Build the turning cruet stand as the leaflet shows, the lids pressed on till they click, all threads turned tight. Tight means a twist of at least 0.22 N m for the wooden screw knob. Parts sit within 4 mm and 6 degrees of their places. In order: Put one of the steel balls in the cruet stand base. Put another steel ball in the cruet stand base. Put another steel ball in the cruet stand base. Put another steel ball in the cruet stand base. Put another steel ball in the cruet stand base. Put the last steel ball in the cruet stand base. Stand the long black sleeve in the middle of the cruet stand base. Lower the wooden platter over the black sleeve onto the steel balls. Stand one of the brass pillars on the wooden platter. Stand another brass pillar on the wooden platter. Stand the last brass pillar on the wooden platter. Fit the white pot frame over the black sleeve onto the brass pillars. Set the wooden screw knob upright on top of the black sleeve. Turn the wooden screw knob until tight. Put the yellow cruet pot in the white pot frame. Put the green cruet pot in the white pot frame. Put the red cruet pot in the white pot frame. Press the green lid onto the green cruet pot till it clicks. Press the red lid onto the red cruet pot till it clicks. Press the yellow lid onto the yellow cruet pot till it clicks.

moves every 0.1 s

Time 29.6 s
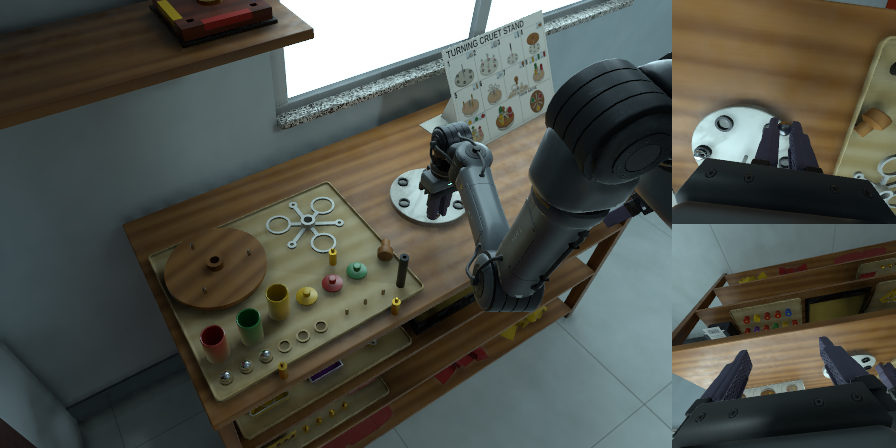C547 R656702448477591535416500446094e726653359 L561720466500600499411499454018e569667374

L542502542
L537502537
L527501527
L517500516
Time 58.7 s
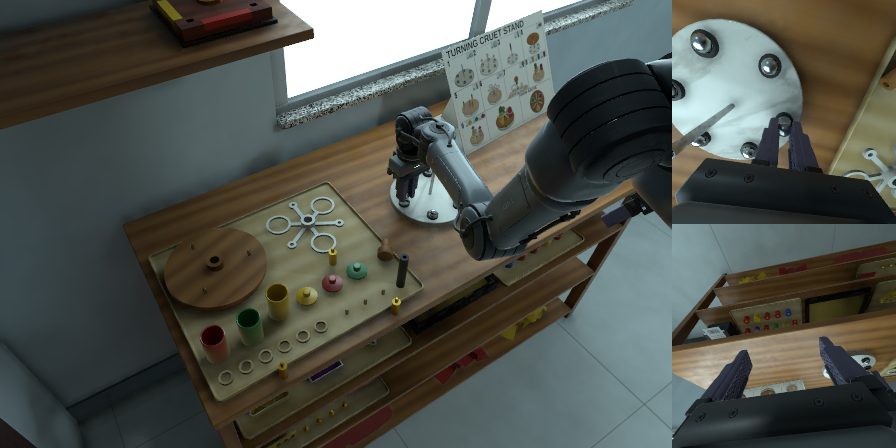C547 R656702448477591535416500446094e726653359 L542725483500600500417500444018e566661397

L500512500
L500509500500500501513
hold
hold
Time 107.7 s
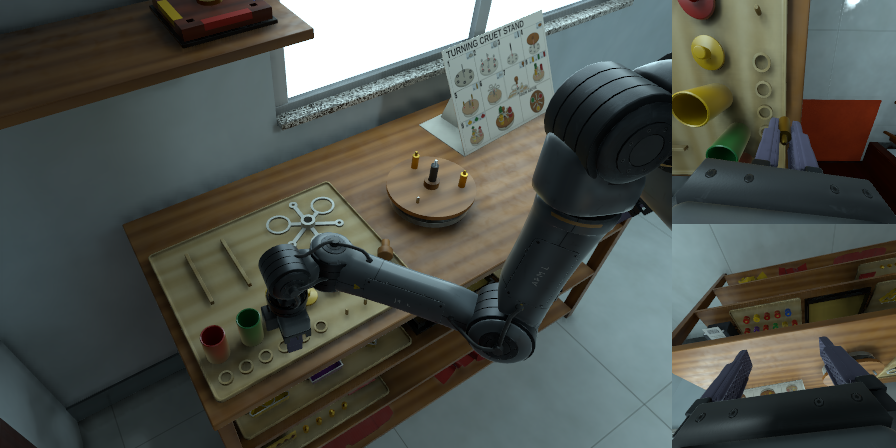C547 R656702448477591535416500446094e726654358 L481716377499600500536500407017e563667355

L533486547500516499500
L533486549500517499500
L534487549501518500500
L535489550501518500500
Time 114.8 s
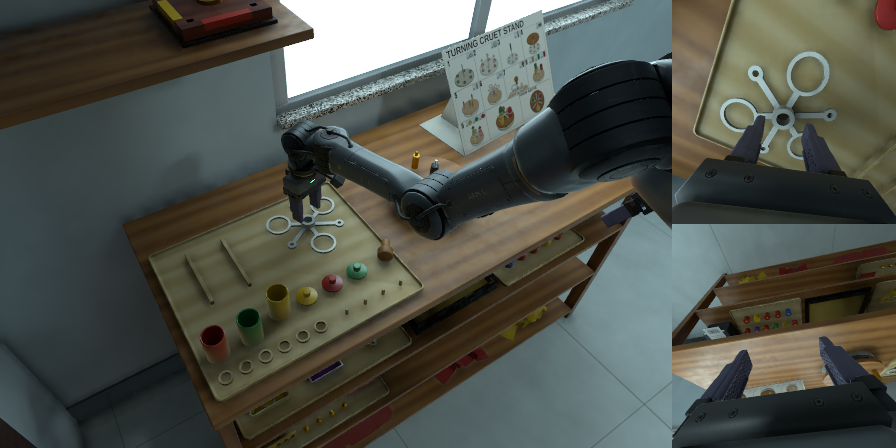C547 R656702448477591535416500446094e726653359 L481723467500600500438500422052e542652402

L501509501500499501500
L501515500
L502519500
L501516500
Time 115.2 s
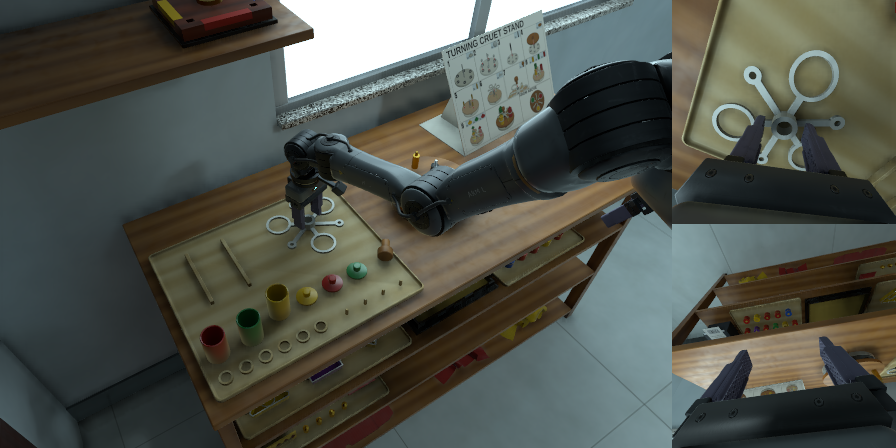C547 R656702448477591535416500446094e726653359 L482730467500600500438500421052e542651404

L500511500500500500460
L499505500500500500460
L500501500500500500460
hold
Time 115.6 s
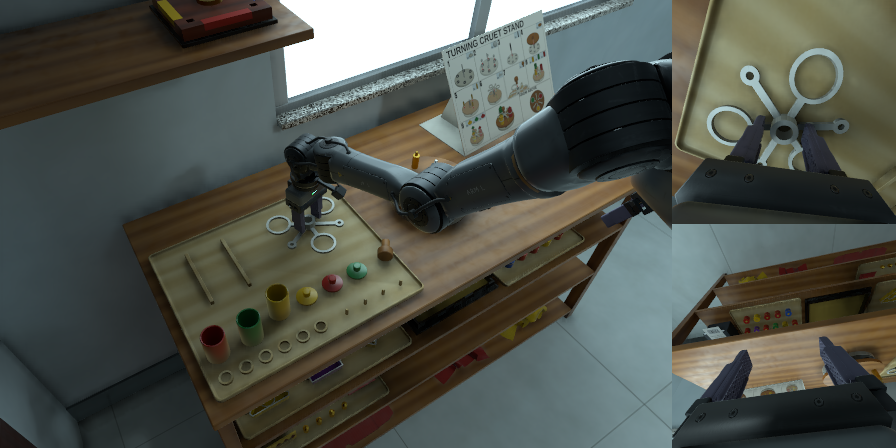C547 R656702448477591535416500446094e726653359 L481732467500600500438500421048e541650405

hold
L500500500500500500460
hold
hold
L500499500
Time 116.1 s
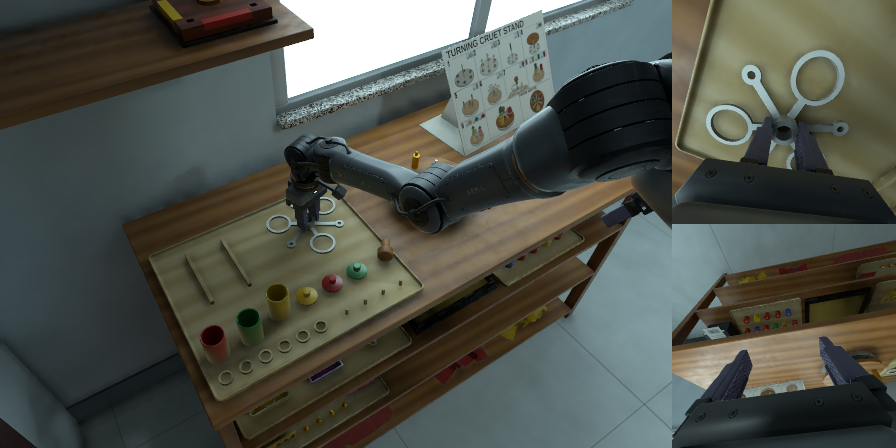C547 R656702448477591535416500446094e726653359 L481732467500600500438500421032e541650405

L500493500
L501485500
L507477502
L517471505500501500500
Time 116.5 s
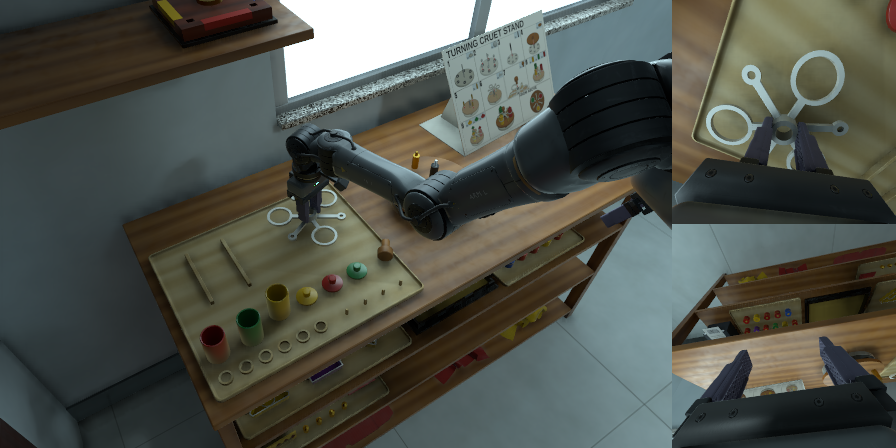C547 R656702448477591535416500446094e726653358 L484724468499600500438500421032e543652403

L532471511
L546474515500502499500
L553475517
L555475517500501500500
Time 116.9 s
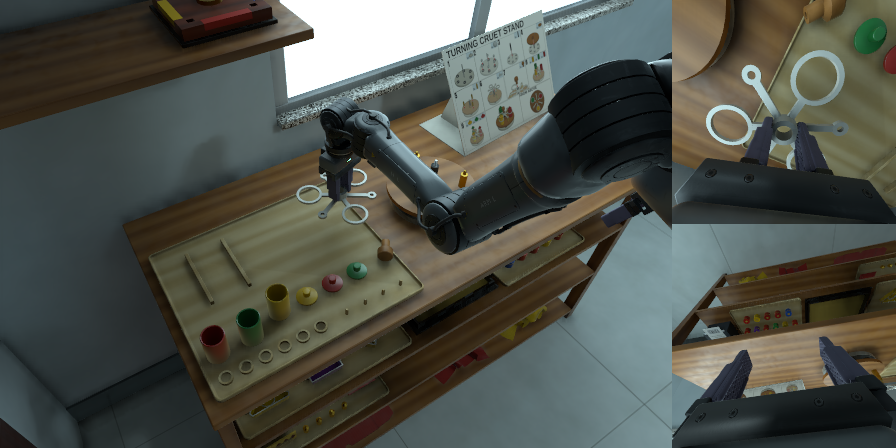C547 R656702448477591535416500446094e726653359 L504712474499600501436500423032e551657398

L555474517500502500500
L556474517499502499500
L556475518499502499500
L555477519500502499500
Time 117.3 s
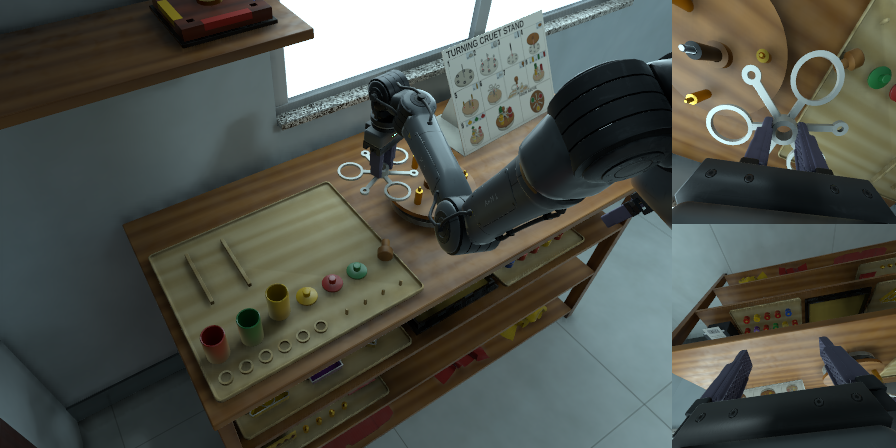C547 R656702448477591535416500446094e726653359 L529700482500600500434500425032e555659398

L557483519500502499500
L558489519
L553495517500501500500
L545499514500502500500
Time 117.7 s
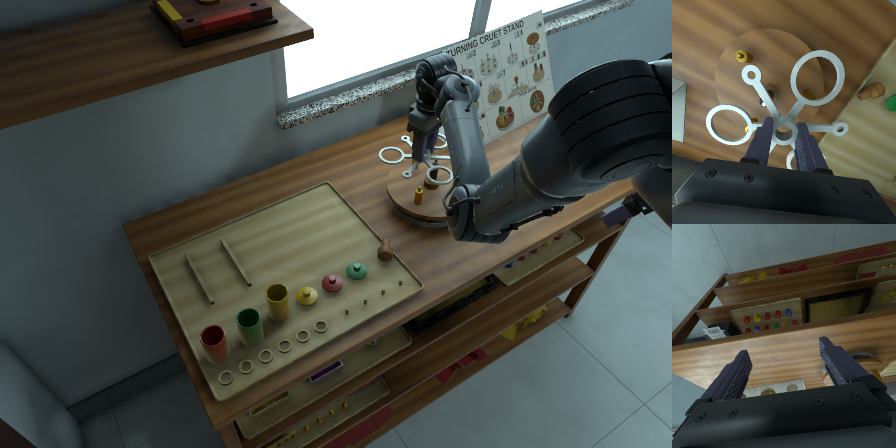C547 R656702448477591535416500446094e726653359 L553696490500600500432500426032e561657403

L530503510
L516506505
L506504502
hold
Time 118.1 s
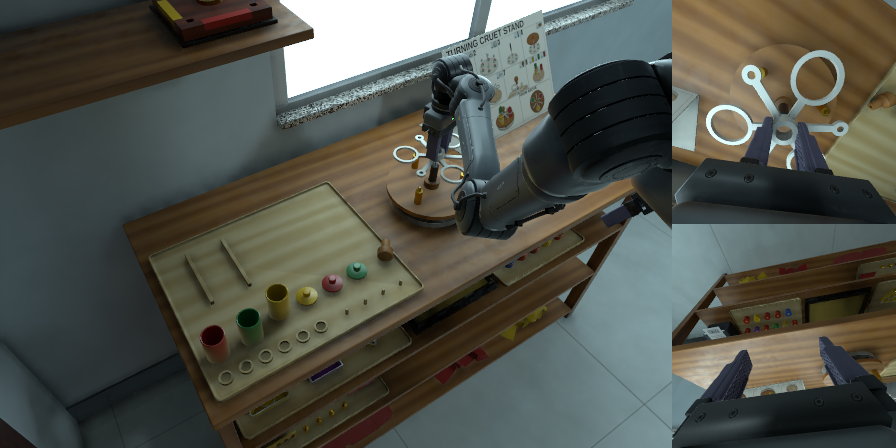C547 R656702448477591535416500446094e726653359 L560698492500600500432500427032e565657405

hold
L500504500500499500500
L501510499500498500500
L501511499500498500500
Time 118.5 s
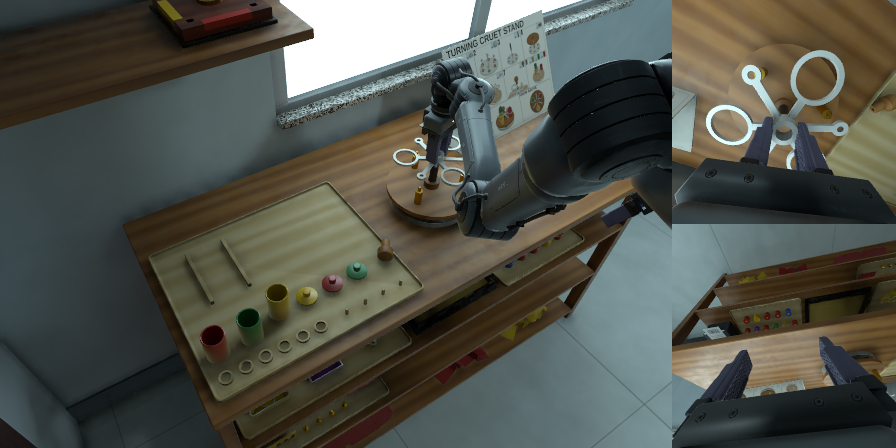C547 R656702448477591535416500446094e726653359 L560700492500600500433500426032e565657404

L500510500
hold
hold
L500500500
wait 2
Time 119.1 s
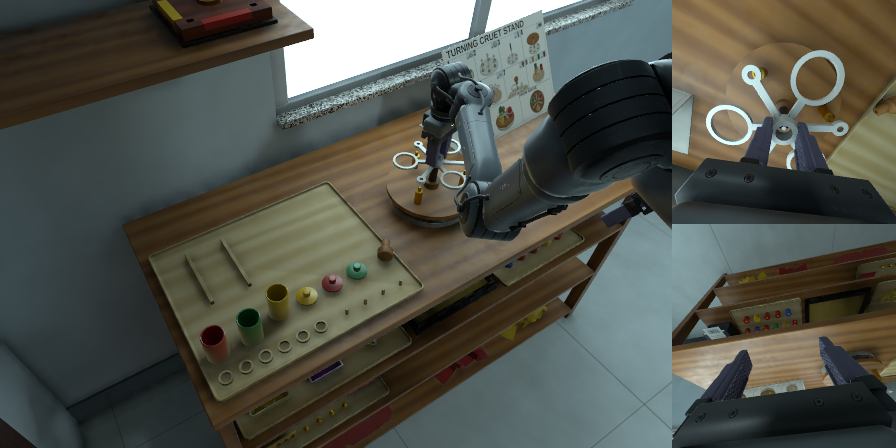C547 R656702448477591535416500446094e726653359 L560703492500600500433500425032e566657404

L500502500
L500505500501499501500
L500506500
L500505500
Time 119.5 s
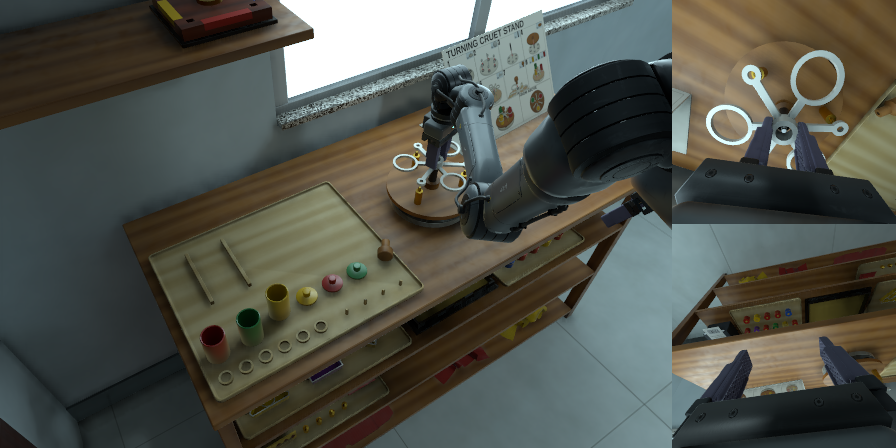C547 R656702448477591535416500446094e726653359 L560704492499600501434500425032e566657404

L500505500
L500506500
L500506500
L500505500
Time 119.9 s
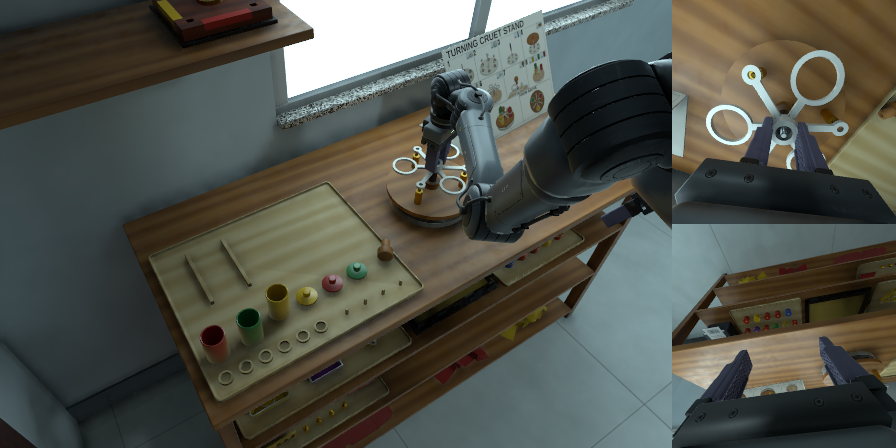C547 R656702448477591535416500446094e726653359 L560707492499600501434500425032e567658403

L500505500
L500505500
L500505500
L500505500
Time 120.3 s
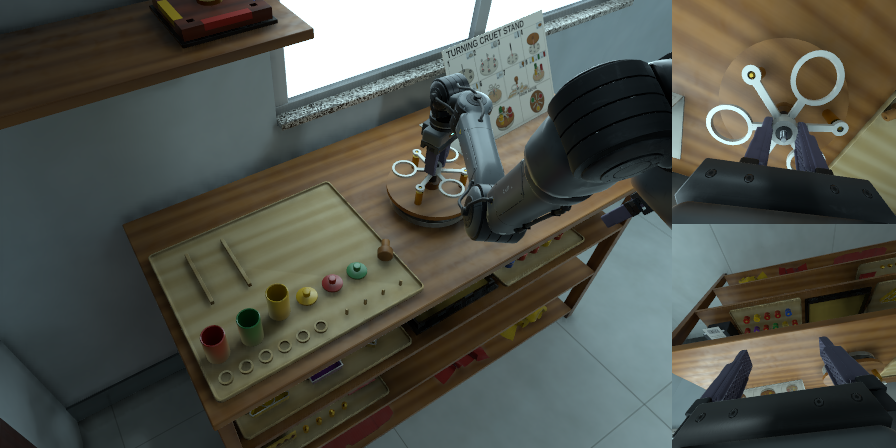C547 R656702448477591535416500446094e726653359 L560709492499600501434500425032e568658403

L500505500
L500505500
hold
hold
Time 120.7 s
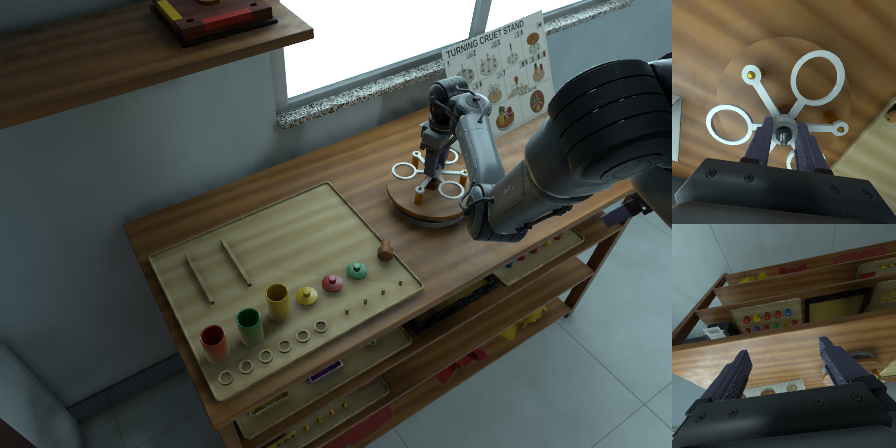C547 R656702448477591535416500446094e726653359 L560711492499600500434500425032e569658403

hold
L500500500500500500500
hold
hold
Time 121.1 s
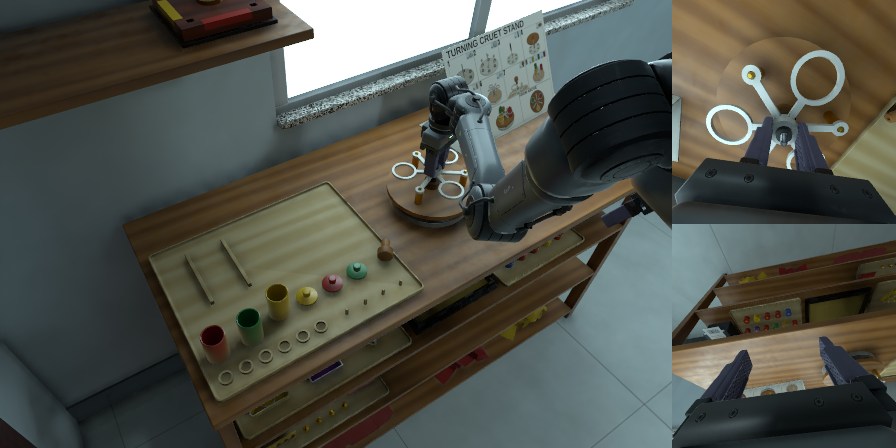C547 R656702448477591535416500446094e726653359 L560711492499600500434500425032e569658404

hold
L500500500500500500515
hold
hold
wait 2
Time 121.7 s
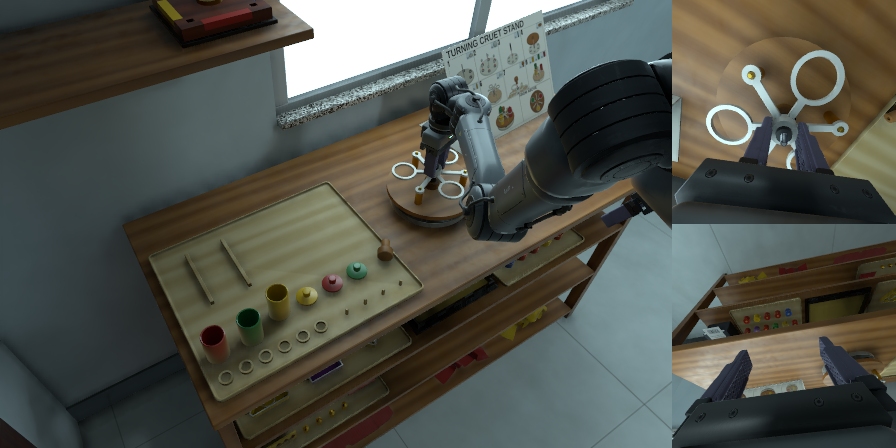C547 R656702448477591535416500446094e726653359 L560711492499600500434500425041e569658404

hold
hold
hold
R500498500 L500498500
R500493500e500493500 L500494500e500494500
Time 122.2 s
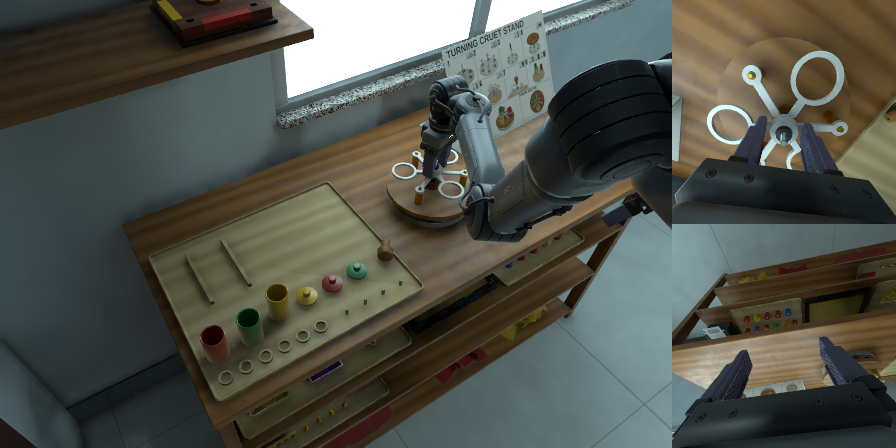C547 R656701448477591535416500446094e726653358 L560710492499600500434500425047e568658404

R500487500e501485501 L500487500e500486500
R500481500e500481500 L500480500e500481500
R500476500e495481497 L500476500e499480500
R500476500e495481497 L500476500e499480500
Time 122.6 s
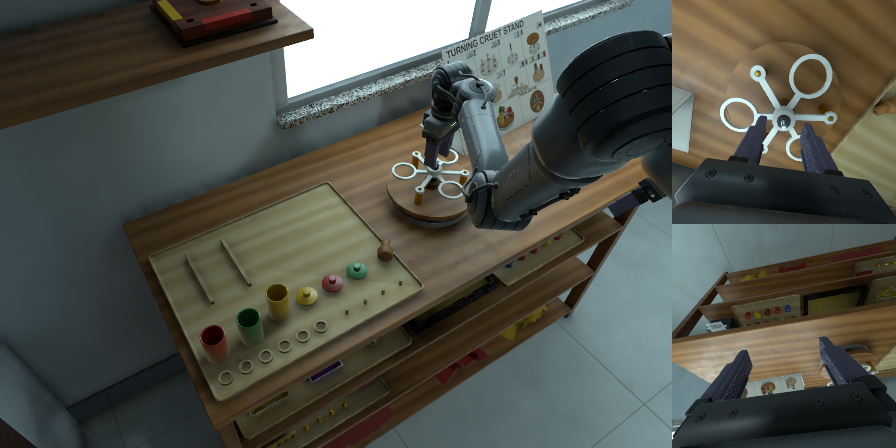C547 R656692448477591535416500446094e725646358 L560701492499600500434500425047e568650404

R500479500e498481499 L500479500e500480500
R500481500e500480500 L500481500e500480500
R500480500e499480500 L500480500e500480500
R500480500e500480500 L500480500e500480500
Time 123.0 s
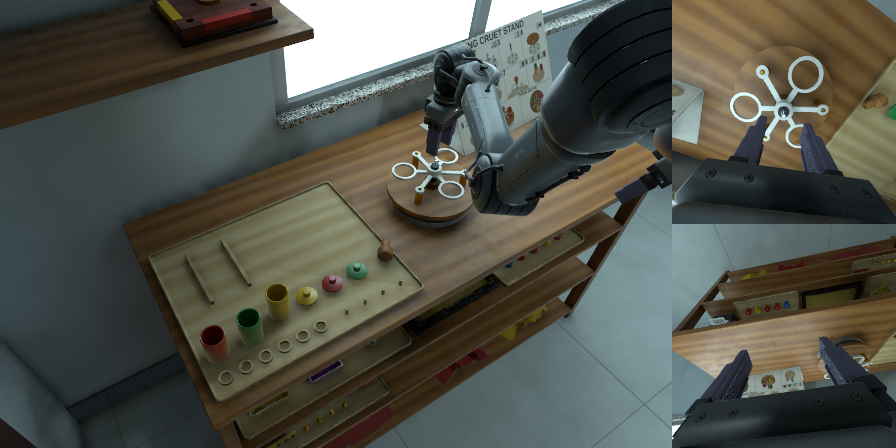C547 R656683448477591535416500446094e724637357 L560691492499600500434500425047e568641403

R500481501e501480501 L500481500e500480500
R500481500e502480501 L501481500e501480500
R500481500e501480501 L500481500e500480500
R500481500e500480500 L500481500e500480500
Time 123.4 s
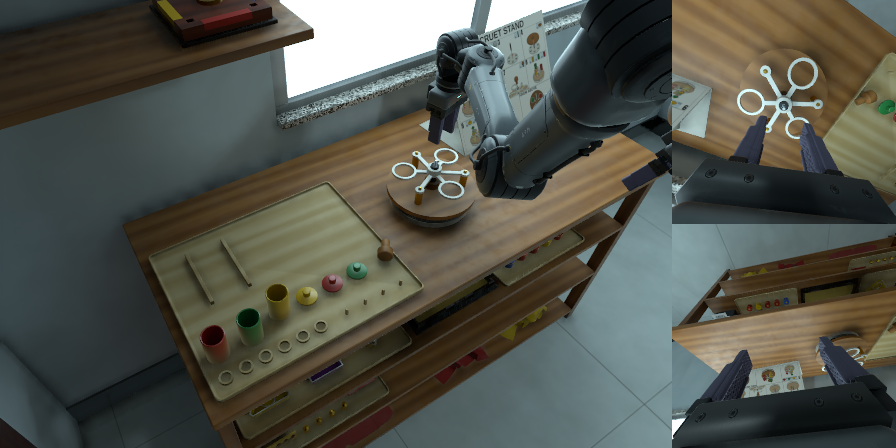C547 R656674448477591535416500446094e725628358 L560683492499600500434500425047e568632404

R500483500e503480502 L500483500e501480500
R500489500e506482504 L500489500e502483500
L500496500
R500499500
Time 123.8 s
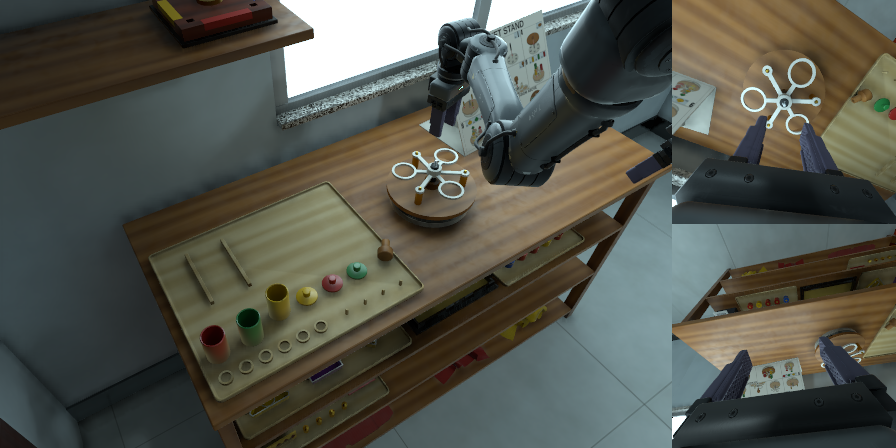C547 R656670448477591535416500446094e726621359 L560679492499600500434500425047e569625404

hold
hold
hold
L496502495501503500500
L491506487502507501500
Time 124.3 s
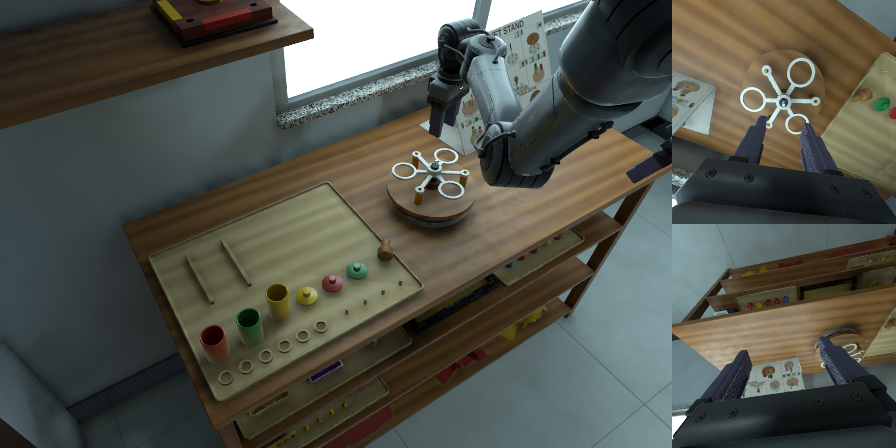C547 R656670448477591535416500446094e726621359 L559679491499600501433500426047e568626402

L484514475503512502500
R500500499 L478520465505517502507
L473526458506521502500
L470529455506524502500
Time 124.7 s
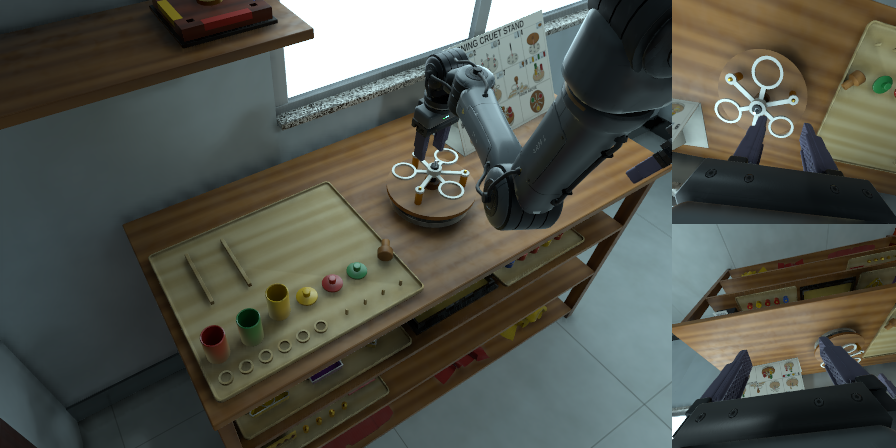C547 R656670448477591535416500446094e726621359 L550688477498600508416503445047e569633384

L470532455506524503500
L471534455506523503500
L472536456506522502500
L473537458506521502500
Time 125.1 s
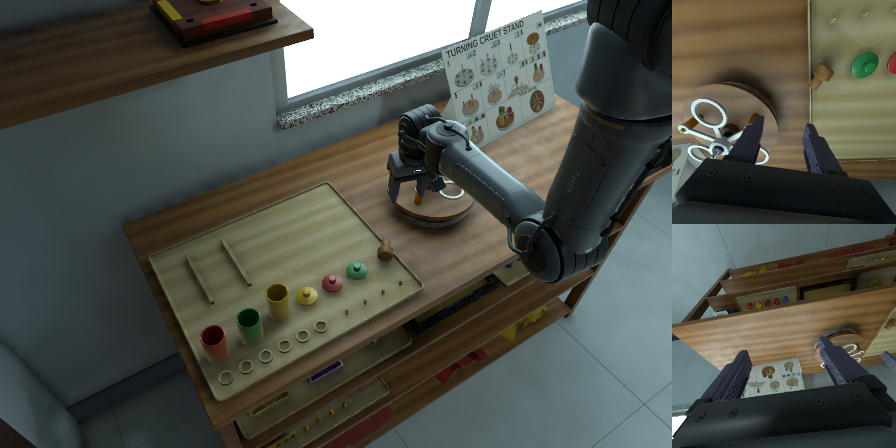C547 R656670448477591535416500446094e726621359 L537703457499598518402503479054e579635367

L476535462505520503500
L479531467505517503500
L484522477504512501500
L491514486502507500500
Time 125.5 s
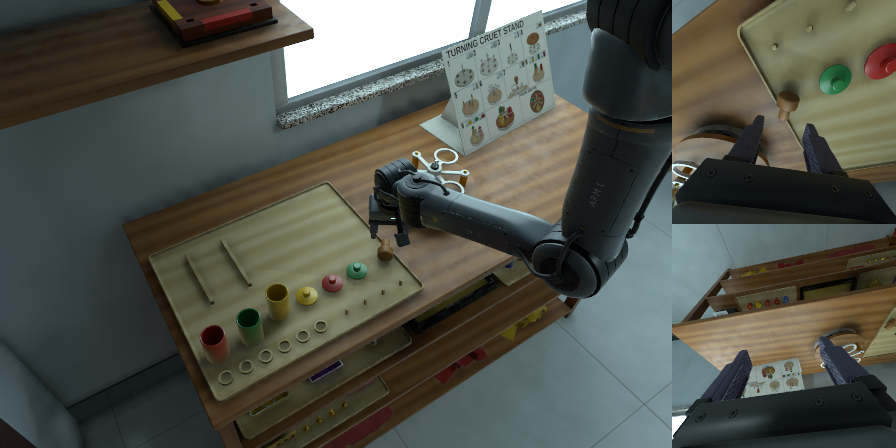C547 R656670447477591535416500446094e726621359 L528716442502597526400500505054e582635363

L496506495
hold
L500500500
hold
L500501500
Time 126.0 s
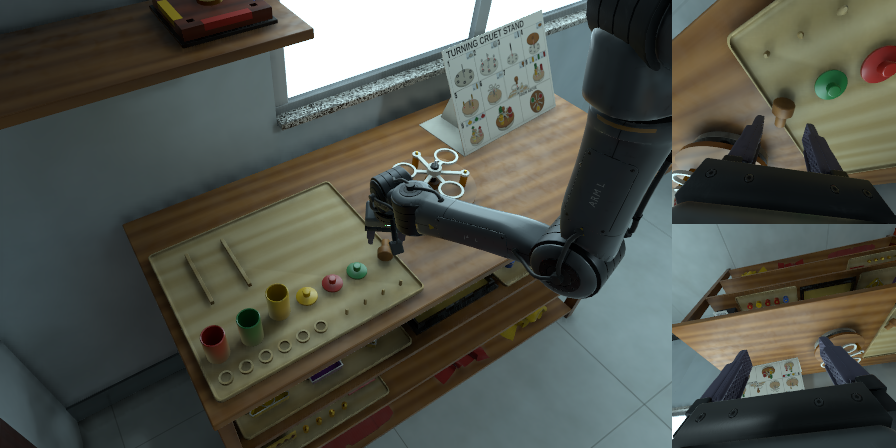C547 R656670448477591535416500446094e726621359 L527718441502596526400500507054e581635362

L501506500500500501500
L502513500
L502520499
L501523499499501500500
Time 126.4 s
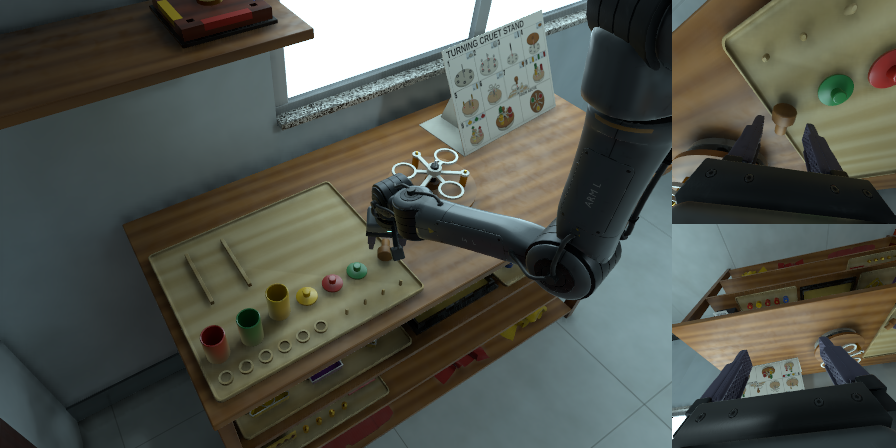C547 R656670448477591535416500446094e726621359 L528724440501597526400500507054e579635362

L501521500
L500515500500500500460
L500508500501500500460
L500502500500500500460
